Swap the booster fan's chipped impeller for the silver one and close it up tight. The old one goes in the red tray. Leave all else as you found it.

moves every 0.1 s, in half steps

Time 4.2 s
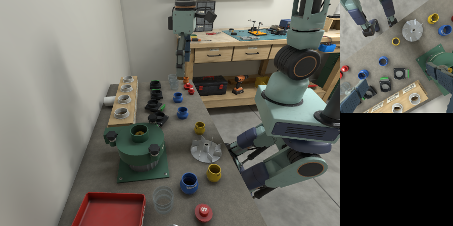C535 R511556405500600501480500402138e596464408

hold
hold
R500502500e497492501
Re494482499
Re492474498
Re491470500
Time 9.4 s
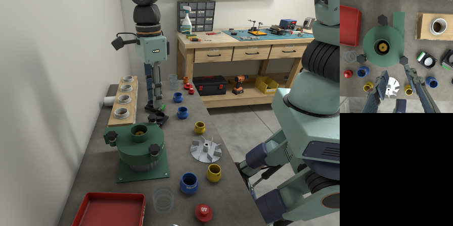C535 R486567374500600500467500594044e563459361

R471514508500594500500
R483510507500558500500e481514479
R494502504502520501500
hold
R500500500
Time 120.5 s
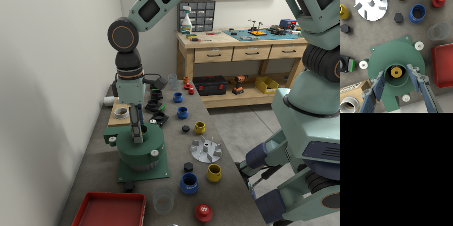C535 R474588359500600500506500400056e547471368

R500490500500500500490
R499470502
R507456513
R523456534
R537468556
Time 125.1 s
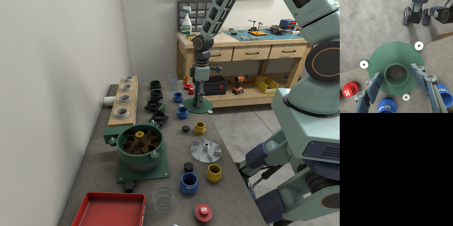C535 R535613450500600500506500400076e567470413

R493412492500528500500
R486402479498548499468
R476402463498566499500
R464418446499576497500
R453436429499580497500
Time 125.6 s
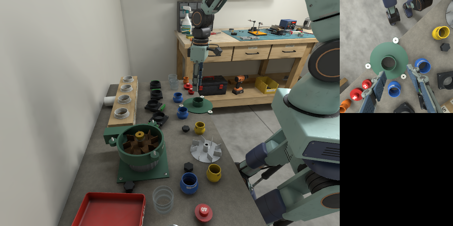C535 R530588442500600500459500409049e573458395

R445458417498580499500
R442478411498580499500
R438490409500580500500
R437494406500580500500
R439496407498582499500
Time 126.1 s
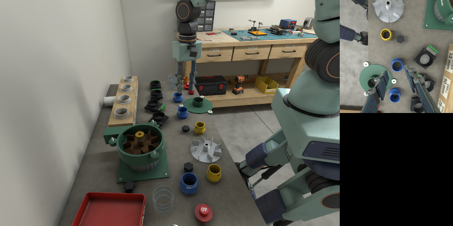C535 R513582418500600501407500463044e570456380

R440498410498580499500
R438498409500580500500
R438498404500582500500
R439498407500580500500
R438498409500580500500
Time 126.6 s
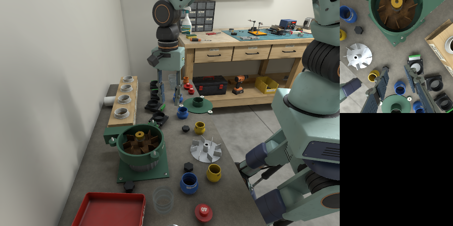C535 R497581393501600501407500537044e562459366

R439498407499580502500
R439498407499580502500
R440498410500580500500
R441498412500582500500
R449498423500580500500
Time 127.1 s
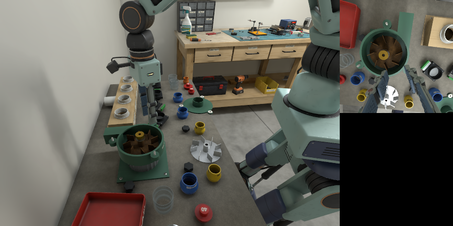C535 R480580368501600501459500591044e554467350

R462498441499578502500
R476500463499562502500
R487500485499530502500
hold
hold
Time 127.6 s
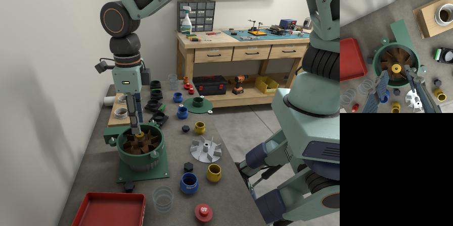C535 R474580359500600500501500600044e551472343

hold
R503520499
R504540500
R502546501
R502536501
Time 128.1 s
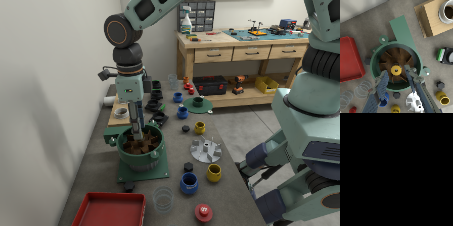C535 R474587359500600500501500600044e549474343

R500520500
R500506500
hold
hold
R500500500500500500460
R500500500500500500460
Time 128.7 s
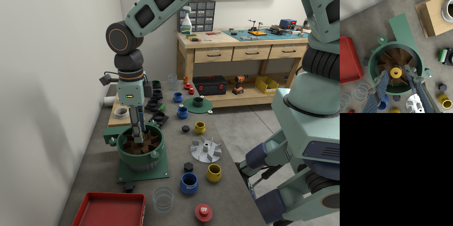C535 R474589359500600500501500600044e548475343

R500500500500500500460
R500500500500500500461
hold
hold
hold
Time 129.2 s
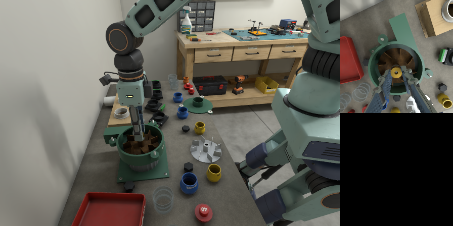C535 R474589359500600500501500600026e548475343

hold
R500500500500476500500
R500500500500434500500
R500500500500404500500
R500500500500394500500
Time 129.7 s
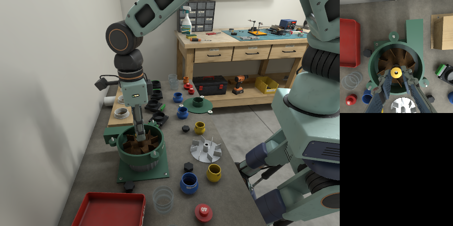C535 R474589359500600500459500591026e548474346

R500500500500392500500
R500500500499394502500
R501500498499394502500
R501500498499394502500
R501500498498392499500
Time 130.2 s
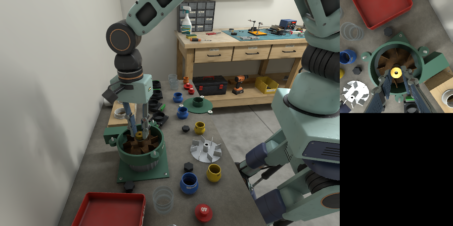C535 R474589359500600501403500523026e548472355

R503500499498394499500
R503500499497394501500
R503500499497394501500
R503500499497394501500
R503500499498392499500
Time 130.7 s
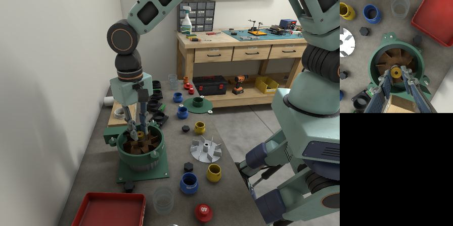C535 R474589359500600501429500430026e547471363

R503500499498392499500
R504500500498394499500
R504500500498394499500
R504500500498392499500
R504500500498394499500
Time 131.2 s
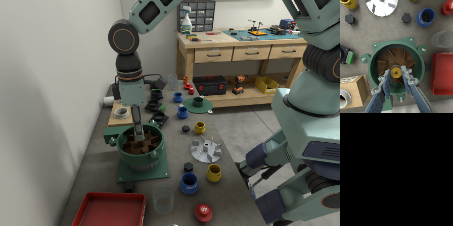C535 R474589359500600501533501405026e546471371

R504500500498394499500
R504500502498392499500
R504500502498394499500
R504500502498394499500
R504500502498392499500
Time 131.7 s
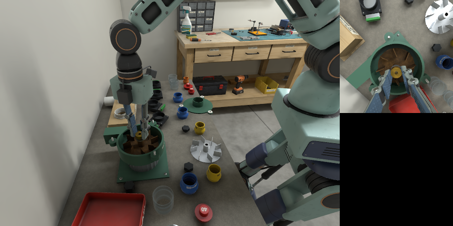C535 R474589359500600500597500477026e546473380

R502500501500394500500
R502500501500394500500
R502500501498394499500
R501500503498392499500
R502500501499394502500
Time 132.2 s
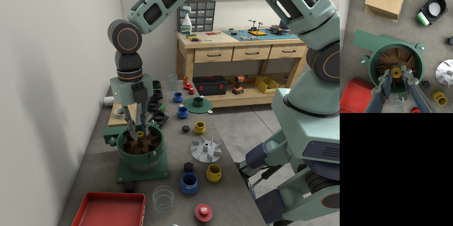C535 R474589359500600500571499571026e544476389

R502500501499394502500
R500500500497394501500
R500500500498394499500
R500500500497416501500
R500500500497460501500
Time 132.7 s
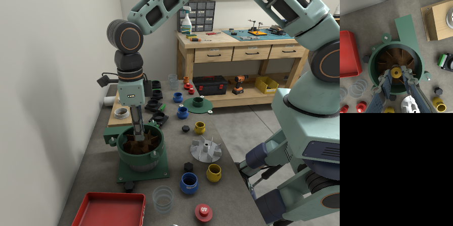C535 R474589359500600501484499599026e543481397

hold
hold
R500500500498500499511
hold
hold
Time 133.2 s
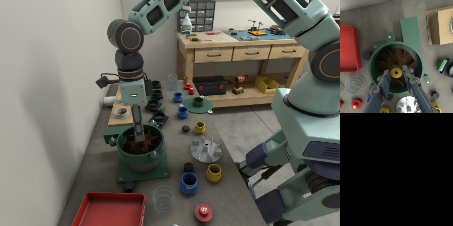C535 R474589359500600500480500598037e543481397

hold
R500500500500508500500
R500500500500546500500
R500500500501586498500
R501500498501602498500
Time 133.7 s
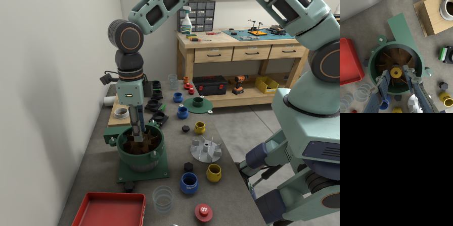C535 R474589359500600500514500599037e544479394

R498500499500606500500
R500500500500608500500
R500500500501606498500
R500500500501606498500
R500500500501606498500
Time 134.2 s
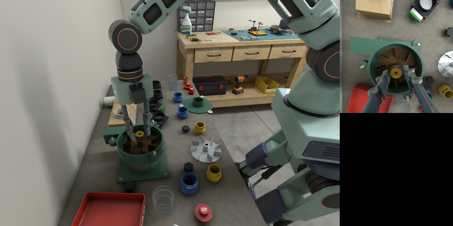C535 R474589359500600500591500542037e545475385

R500500500501608498500
R500498500500606500500
R500498500500606500500
R500500500501606498500
R500500500501606498500
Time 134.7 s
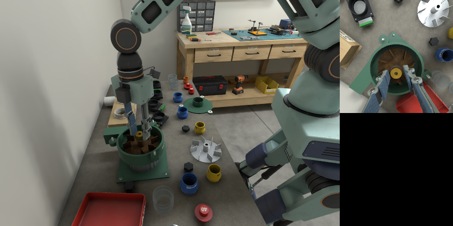C535 R474589359500600499583500444037e546472377

R500500500501606498500
R500500500501606498500
R500500500501606498500
R500500500503606499500e504496475
R500500500502608501500
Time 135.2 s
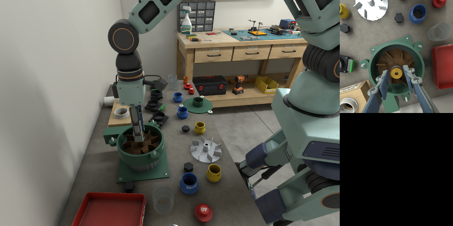C535 R474589359500600500497500400037e547471368

R500500500500606500500
R501500498500606500500
R500500500501606498500
R500500500501606498500
R500500500500606500500
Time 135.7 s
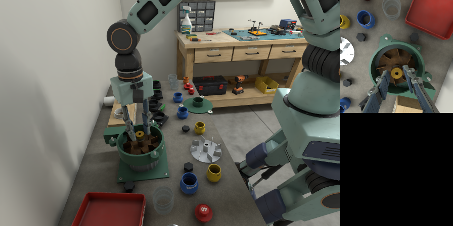C535 R474589359500600500414500450037e547471360

R500500500500608500500
R500500500500606500500
R500500500501606498500
R502500501501606498500
R500502500501606498500
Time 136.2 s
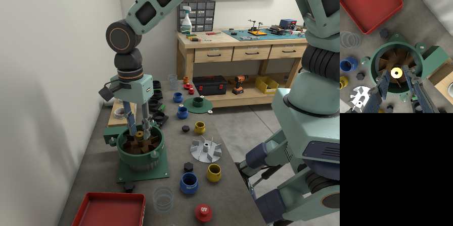C535 R474589359500600500412500547037e548472352

R500502500501606498500
R500500500502608501500
R500498500502608501500
R500500500501598498500
R500500500501560498500
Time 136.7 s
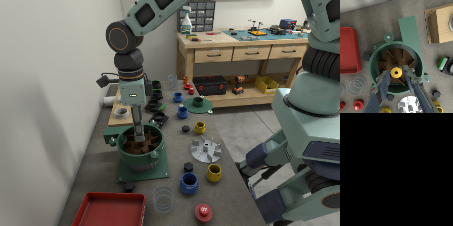C535 R474589359500600500483500599037e548475343

R500500500500522500500
hold
hold
R499502502500500500462
hold
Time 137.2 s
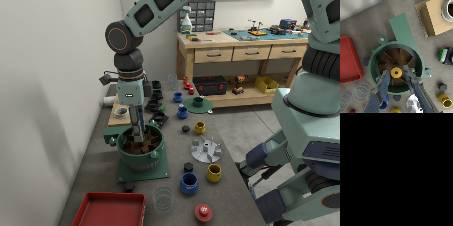C535 R474589359500600500501500600036e548475342

R500500500
hold
hold
hold
R500498500500492500500
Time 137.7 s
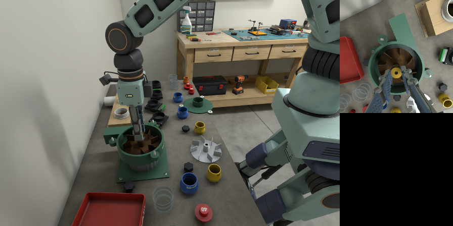C535 R474589359500600500501500600025e548475342

R500498500500454500500
R500498500500414500500
R500498500500396500500
R500498500499392502500
R500498500499394502500
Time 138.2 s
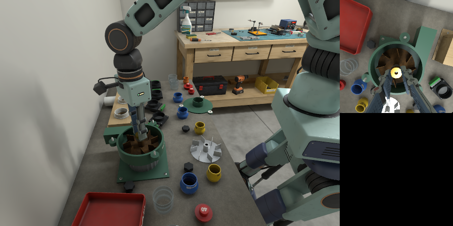C535 R474589359500600500441500581025e548473349

R501498498499394502500
R501500498499394502500
R501500498499394502500
R501500498497392501500
R503498499497392501500
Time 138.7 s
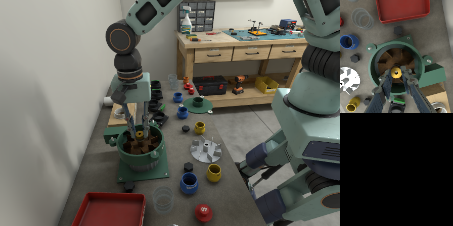C535 R474589359500600501402500482025e547471357

R503500499497394501500
R504500497497394501500
R504500497497394501500
R504498497497394501500
R503498499498394499500
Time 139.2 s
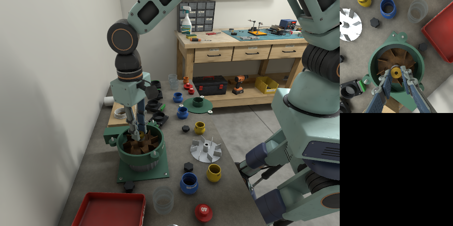C535 R474589359500600501462501407025e547471365

R503498499498392499500
R504498500498392499500
R504498500498394499500
R504498500498394499500
R504498500498394499500
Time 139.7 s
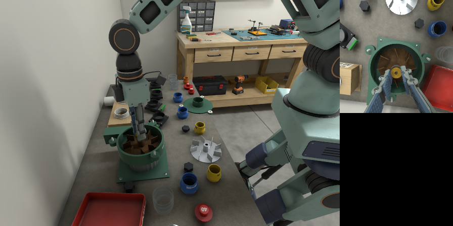C535 R474589359500600501551501414025e546471373

R504498500498394499500
R504498502498394499500
R504498502498394499500
R504498502498392499500
R502498501498394499500
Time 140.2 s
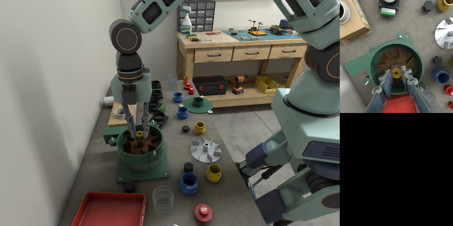C535 R474589359500600501600500508025e546473382

R502498501498394499500
R502498501498394499500
R502498501500394500500
R502498501499394502500
R502498501497394501500
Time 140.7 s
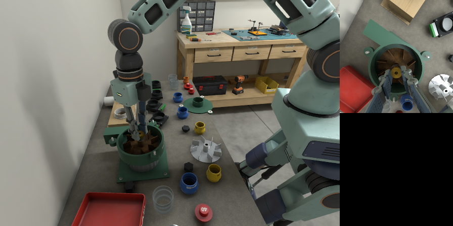C535 R474589359500600501547500589025e544477391

R500498500498392499500
R500498500498400499500
R500498500497438501500
hold
hold
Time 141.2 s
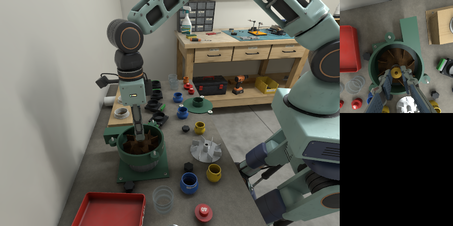C535 R474589359500600500480500598025e543481397

hold
hold
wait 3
R500496500500500500512
hold
hold
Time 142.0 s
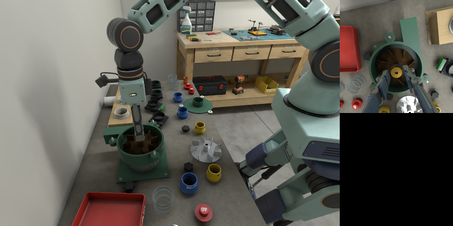C535 R474589359500600501480499598037e544480396

hold
R500502500498524499500
R501502498498568499500e502492487
R501500498500598500500
R502500501501604498500
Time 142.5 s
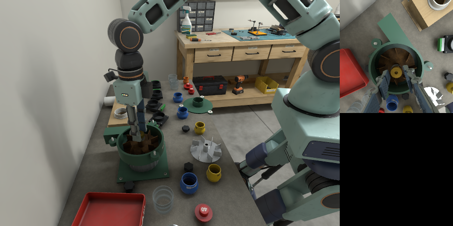C535 R474589359500600500533500594037e544478394

R500500500501606498500
R499500502501608498500
R500498500500608500500
R500498500502604501500
R500500500501606498500
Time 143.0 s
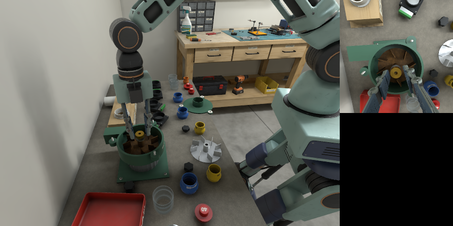C535 R474589359500600500595500532037e546474385

R500500500501608498500
R500500500501606498500
R500500500501606498500
R500500500500606500500
R500500500500608500500
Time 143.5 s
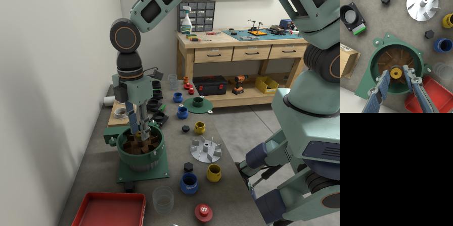C535 R474589359500600500570500429037e546472376

R500500500501608498500
R500500500501606498500
R500500500501606498500
R500500500500606500500
R500500500502606501500
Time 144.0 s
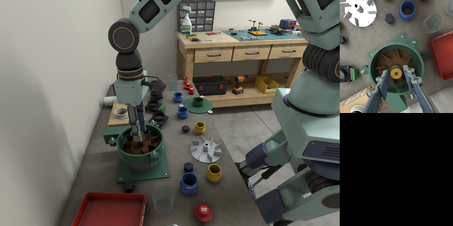C535 R474589359500600500477500403037e547471367

R500500500501606498500
R500500500501606498500
R499500502501606498500
R500500500500606500500
R500500500500606500500
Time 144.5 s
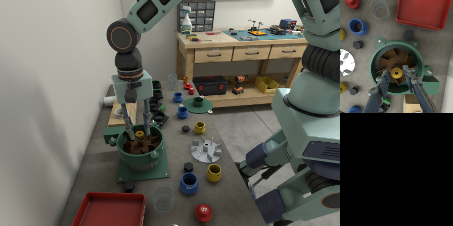C535 R474589359500600500405500469037e548471359

R500500500501606498500
R500500500501606498500
R500500500503606499500
R500500500503606499500
R500500500500606500500
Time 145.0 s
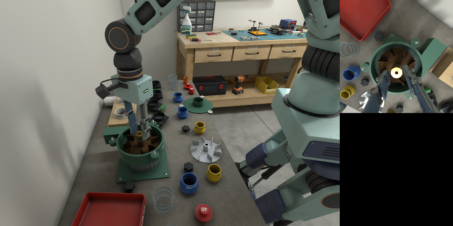C535 R474588359500600500423500564037e548472350

R500500500500606500500
R500500500500608500500
R500502500501608498500e500510473
R502502501501582498500
R500500500502538501500
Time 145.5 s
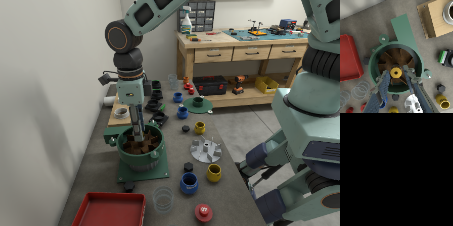C535 R474588359500600500500500600037e548475343

R500500500502508501500
R500500500500500500500
hold
R500500500500500500463
hold
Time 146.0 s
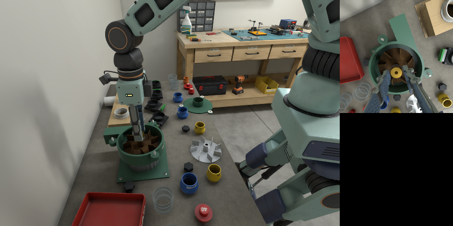C535 R474588359500600500501500600030e549475342

hold
hold
hold
hold
R500500500500476500500
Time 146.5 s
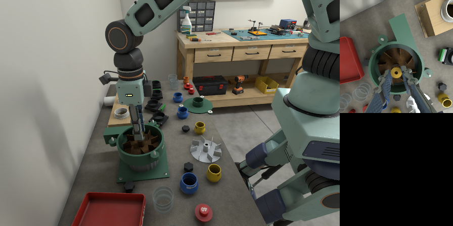C535 R474588359500600500499500600026e549475342

R500500500500432500500
R500500500500402500500
R500500500500394500500
R500500500500394500500
R501500498499394502500
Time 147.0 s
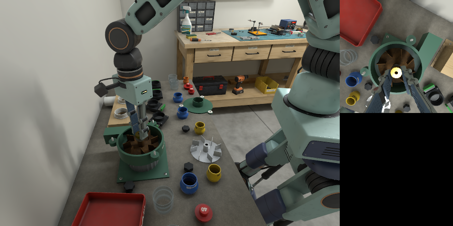C535 R474588359500600501420500560026e548472349

R501500498497392501500
R501500498498392499500
R501500498500394500500
R501500498498394499500
R503500499498392499500
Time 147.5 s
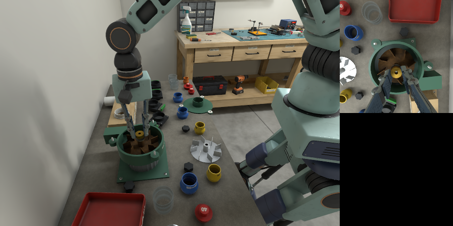C535 R474588359500600501407500463026e548471358

R503500499497394501500
R503500499498394499500
R503500499498392499500
R503500499498394499500
R503500499498394499500
